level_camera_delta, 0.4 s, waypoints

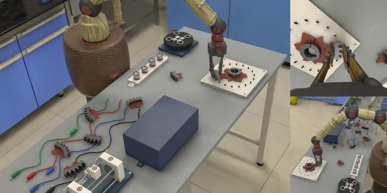R 296 1250 1764, 0 100 0, -100 0 -5, 27. Base. Camera 1304, -5 62 78, 100 7 0

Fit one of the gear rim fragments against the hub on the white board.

R500503500499500500495 B500501501
